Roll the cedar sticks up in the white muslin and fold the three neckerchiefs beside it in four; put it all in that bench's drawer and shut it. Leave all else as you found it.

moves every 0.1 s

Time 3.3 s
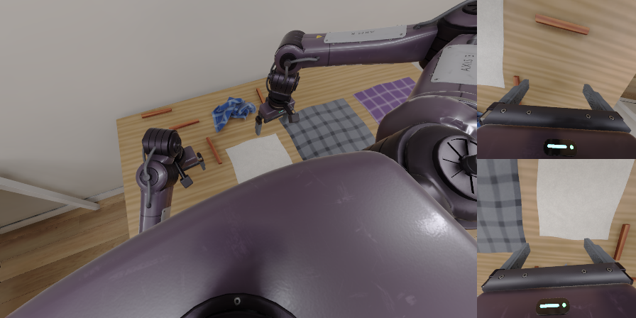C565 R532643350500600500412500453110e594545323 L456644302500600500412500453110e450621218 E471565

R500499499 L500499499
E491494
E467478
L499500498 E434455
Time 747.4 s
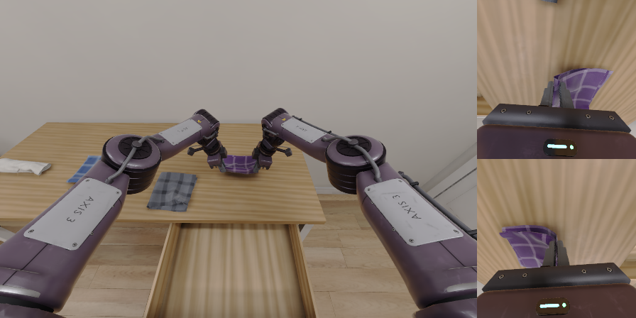C545 R520652382474596507499507400004e557562306 L485652384526596507501493600012e448561307 E500545

R502473488 L500473488
R503470487 L501469486
R504470485 L502470484
R505470481499500499500 L503471481
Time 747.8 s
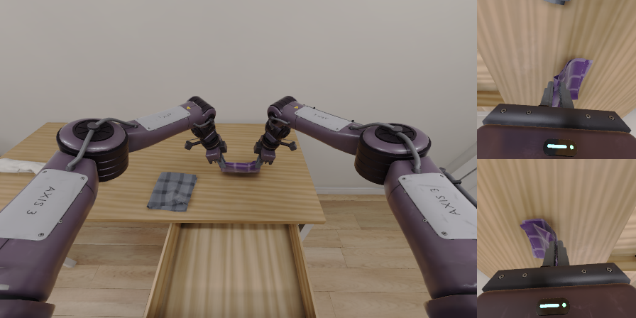C545 R521639378474596507499507400004e570554306 L486639379526596507501493600012e436552307 E500545

R507470478 L506471477499500499500
R510471474498500498500 L508471473498500498500
R511472472498500498500 L510471471
R511474473498500498500e518480492 L510473472498500499500
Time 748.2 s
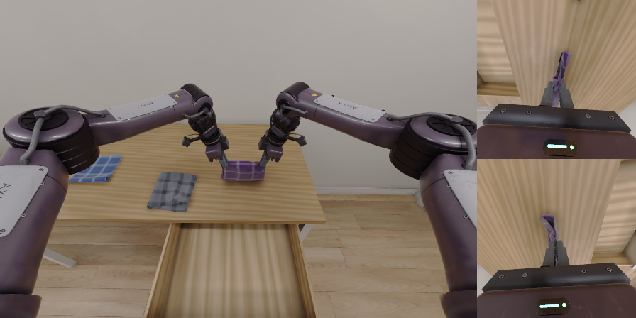C545 R524628369476597506499506400004e582548302 L488628370528596506501494600012e425546305 E500545

R510476475498500498500e513475492 L509476475498500499500
R507482481e507480494 L506482481498500499500
R504489488499500499500e502488497 L504490488
R502495494499500499500 L501495495
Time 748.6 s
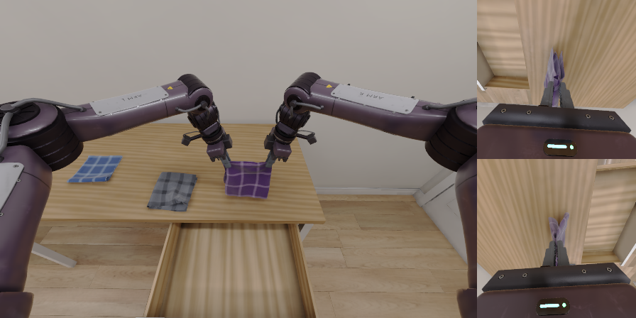C545 R527619360479598504499504400004e588539299 L492619361529596503501496600012e421543304 E500545

L500498498
hold
hold
hold
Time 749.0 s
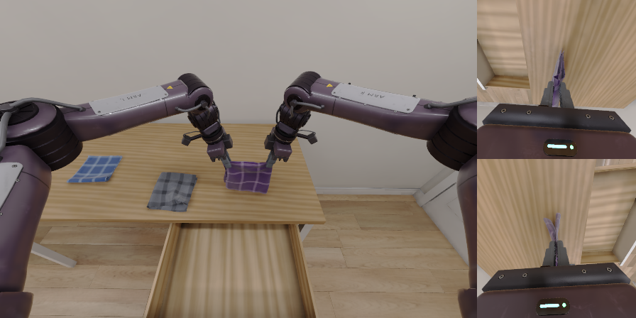C545 R528619359479598503499503400004e588539298 L492619360529596503501497600012e421543304 E500545

hold
hold
hold
hold
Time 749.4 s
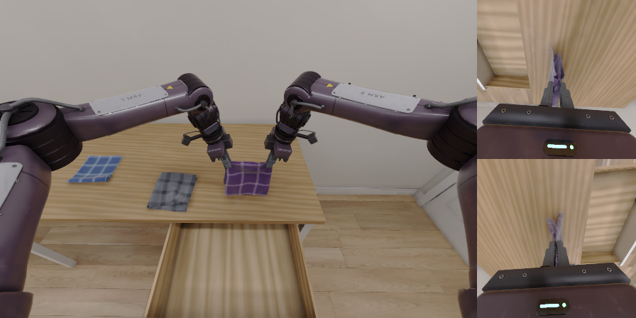C545 R528618359479598504499503400004e588539299 L492619360529596503501497600012e421543304 E500545

hold
hold
hold
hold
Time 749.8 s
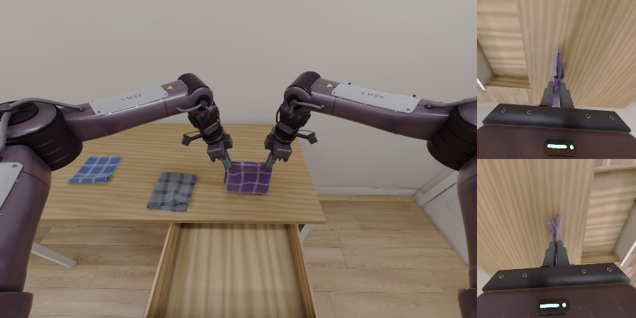C545 R528619359479598504499503400004e588539298 L492619360529596503501497600012e421543304 E500545

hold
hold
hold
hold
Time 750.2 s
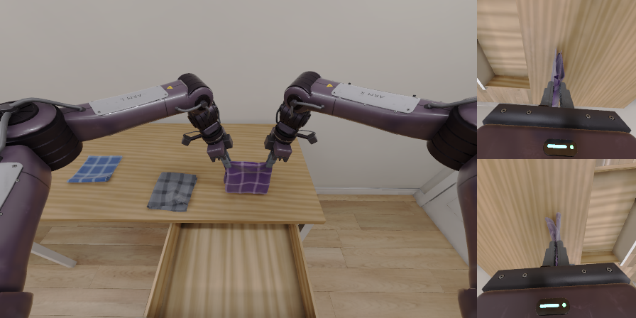C545 R528619359479598504499503400004e588539298 L492619360529596503501497600012e421543304 E500545

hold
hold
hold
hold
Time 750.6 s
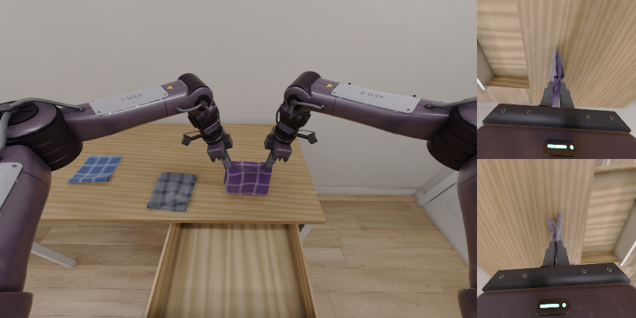C545 R528619359479598504499503400004e588539298 L492619360529596503501497600012e421543304 E500545

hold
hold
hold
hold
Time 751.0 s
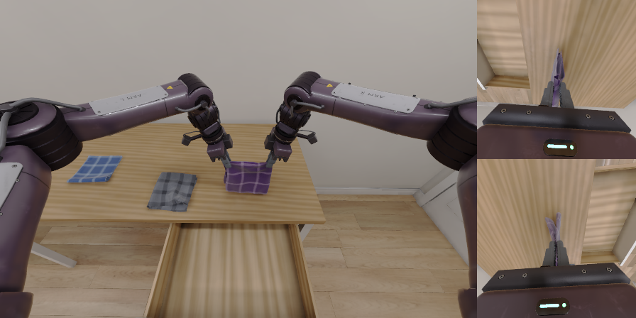C545 R528619359479598504499503400004e588539298 L492619360529596503501497600012e421543304 E500545

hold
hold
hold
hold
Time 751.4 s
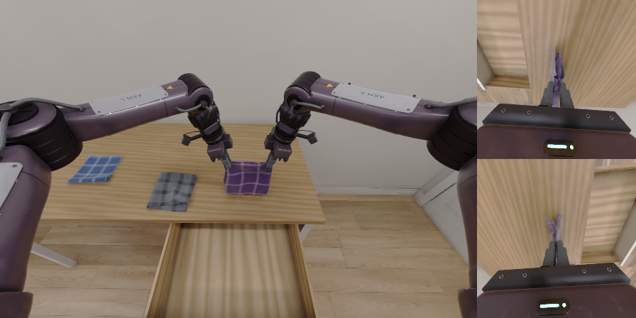C545 R528619359479598504499503400004e588539298 L492619360529596503501497600012e421543304 E500545

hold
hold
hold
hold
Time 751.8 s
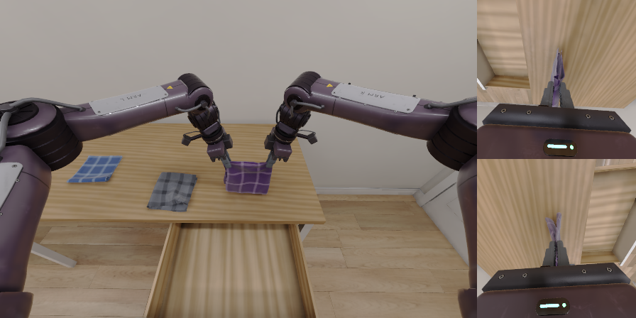C545 R528619359479598504499503400004e588539298 L492619360529596503501497600012e421543304 E500545

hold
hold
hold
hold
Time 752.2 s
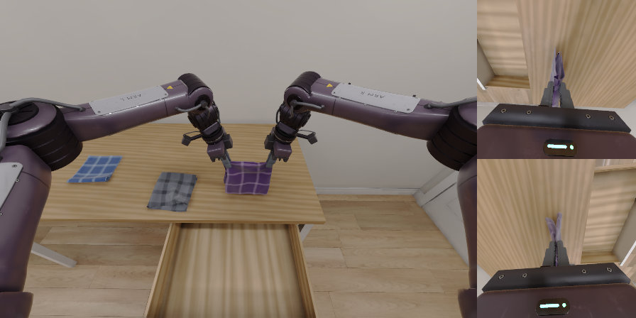C545 R528619359479598504499503400004e588539298 L492619360529596503501497600012e421543304 E500545

R503499492 L502499493
R506499484500500499500 L505499485
R510498473 L509499472499500499500
R513498463499500498500e520491486 L512498462
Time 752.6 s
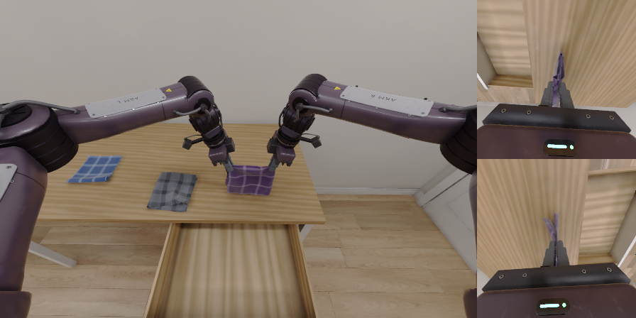C545 R530618352480598504499504400004e594539295 L495619354530595503501497600012e418543303 E500545

R516498457498500497500e522489483 L515498456e492501497
R517498454e524496481 L516499454499500500500e495501498
R517500454498500498500e524499480 L517500454e497503499
R518503455498500497500e520494480 L517502456498500499500
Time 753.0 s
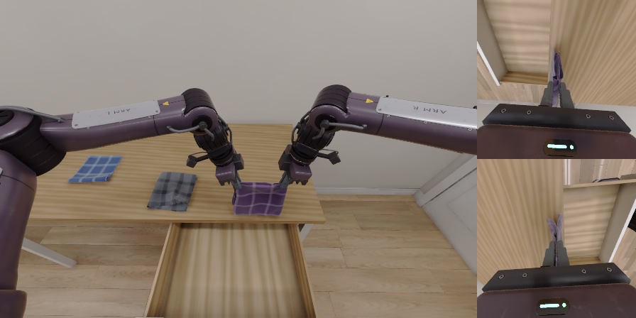C545 R537618334483599502499502400004e605536286 L502618335530595502500498600012e414544302 E500545

R518510459498500497500e517497482 L516510459
R516519465499500497500e515505486 L515520465
R513531478499500497500 L513530478499501500500
R510538491499500497500 L510538492
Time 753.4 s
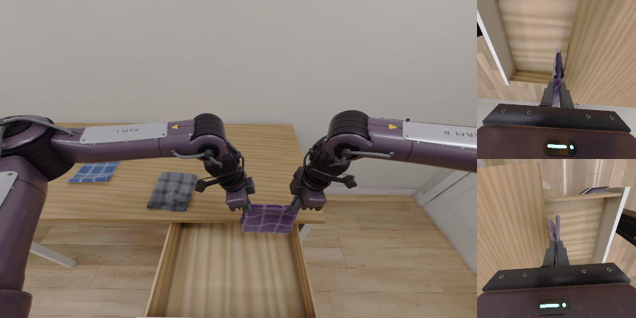C545 R544627320487599501499500400004e612537280 L509627320531595500501500600012e416549304 E500545

R507540501 L506541501
R504539505500500499500 L503540506
R502537507 L501538508
R501535507501500499500 L499536508
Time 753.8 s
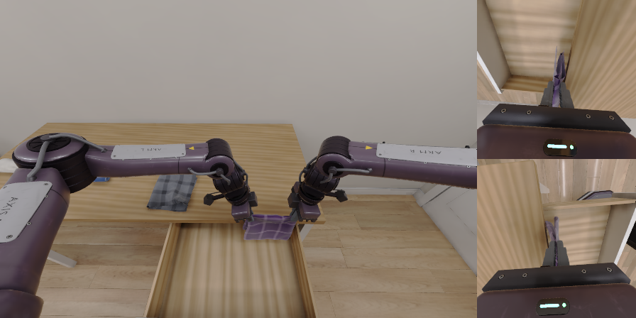C545 R546645321489599499499499400004e610545283 L511645322531595499501501600012e420559304 E500545

R500535504 L499536504e506516500
R499535498 L499536499e507516500
R499533485499500500500 L498534487499500500500e504518498
R499530473498500500500 L498531474e500519496
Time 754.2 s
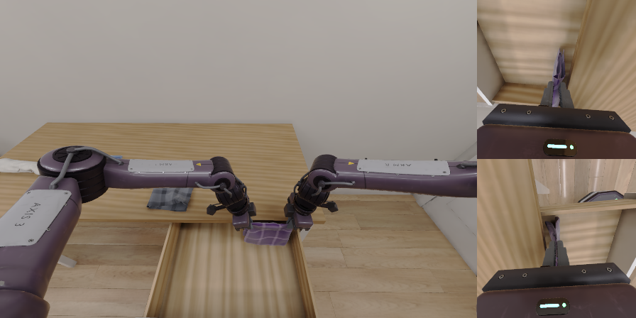C545 R546660320489599499499499400004e608552286 L511660320531595498501502600012e423566304 E500545

R499529467 L498530468499500500500e499520495
R499529467499500500500 L499530467498500500500e501520495
R500530468498500500500 L499530468498500500500e502519495
R500530468498500500500e501523496 L499530469498500500500e502519494
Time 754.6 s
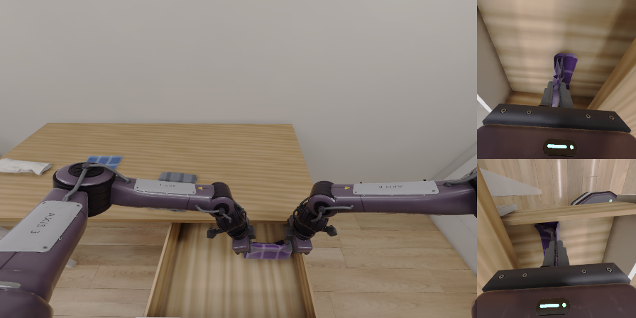C545 R546674306489599496499496400004e608560286 L511674307531595496501504600012e423575302 E500545

R499530468498500500500e502526493 L499530469498500500500e503520494
R500530468498500500500e500524494 L499530468498500500500e503520493
R500529468498500500500e498520497 L499530467e503520492
R499528468498500500500e498522494 L498529468499500500500
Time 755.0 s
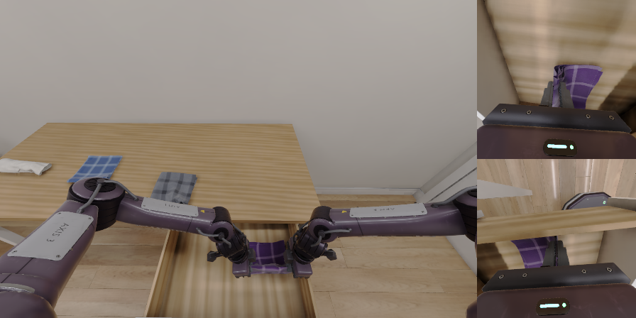C545 R546688292489599493499493400004e609570283 L511688293531595493501507600012e424584299 E500545

R499525470498500500500e498520494 L499525471498500500500
R500521474e498514496 L499520474498500500500
R500515480499500500500e500514493 L499515480
R500509485e502513491 L499509486499500499500
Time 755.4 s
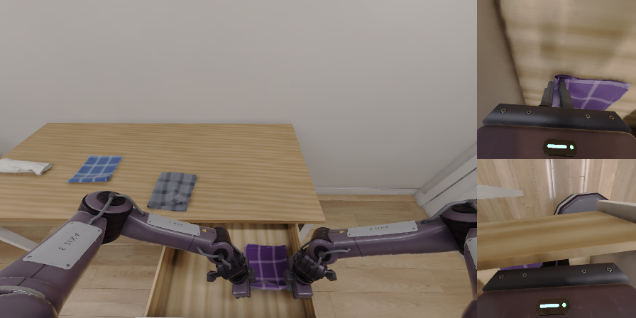C545 R546698281489599491499490400004e609578280 L511698282531595491501509600012e426591296 E500545

R500504492499500500500e501507495 L499504492
Re499503499 L499501496
hold
hold
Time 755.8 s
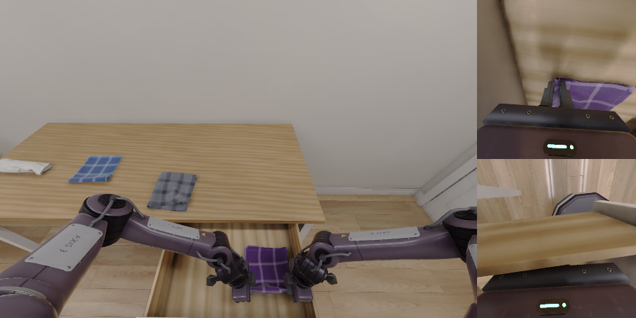C545 R546698279489599490499490401004e609579278 L511699280531594490501510599012e426592295 E500545

hold
hold
L499500501
L500500503
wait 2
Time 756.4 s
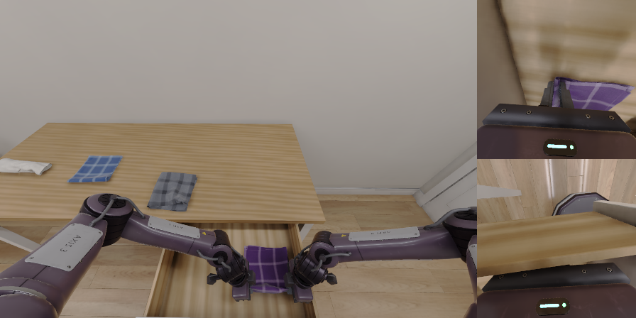C545 R546698279489599490499490401004e610579278 L511699281531594490501510599012e426592295 E500545

hold
R500500495500500499526 L499499496500500500518
R500500493 L499499494
R500500494 L499499495
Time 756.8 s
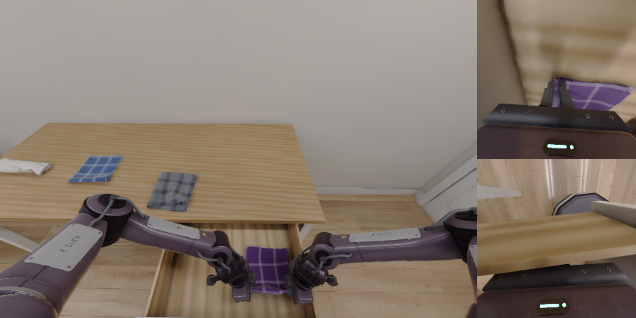C545 R546698278489599490499490401004e610579278 L511699280531594490501511599012e426592295 E500545

hold
hold
R499498500
R498493499 L499494498
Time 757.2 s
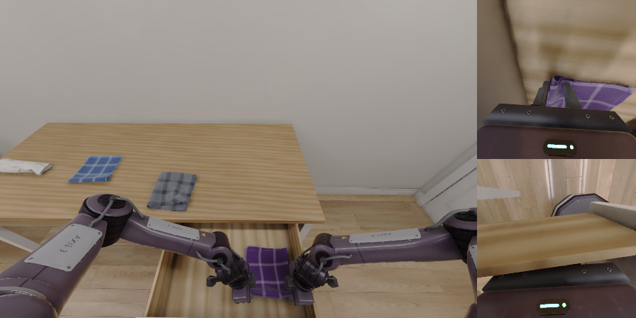C545 R546698277489599490499490401030e610579278 L511699279531594490501511599030e426592295 E500545

R498487498500500500505 L499486497500500500505
R497477500 L497476500501500500500
R495468504501500500507 L494468503502500500507
R492462512503500501500 L490463511503500500500
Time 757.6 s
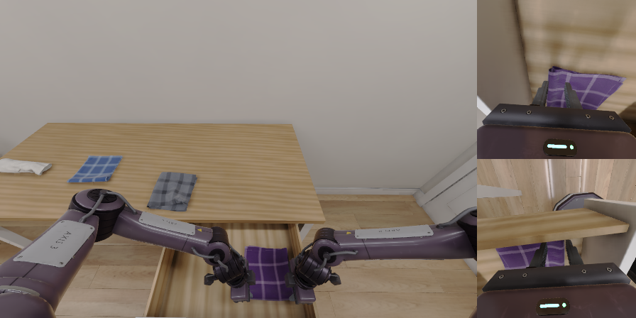C545 R545691278489599490499490401037e612575277 L510691279531595491501510600032e422588297 E500545

R491461518504500502500 L486461518503500500500e483473507
R490462522503500502500 L484461522503500501500e482471506
R488463524503500502500 L482463524503500501500e481471503
R486465525502500503500 L479466525502500501500
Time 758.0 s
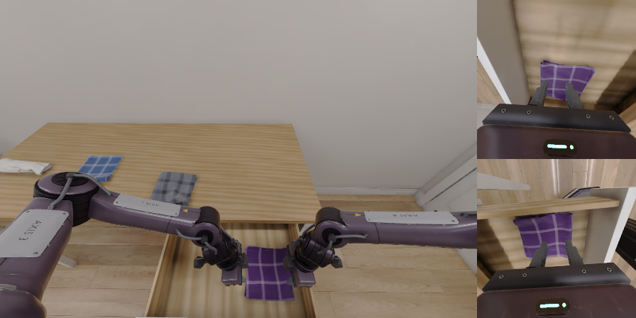C545 R541672288486599496499496400037e615567277 L503672289531595496501504600037e413575299 E500545

R484468526502500503503e494485511 L476468526502500501503
R482470528502500503500 L475471527501500501500
R480472528501500503504 L473473528501500502504
R480473528501500504500 L473473529501500502500
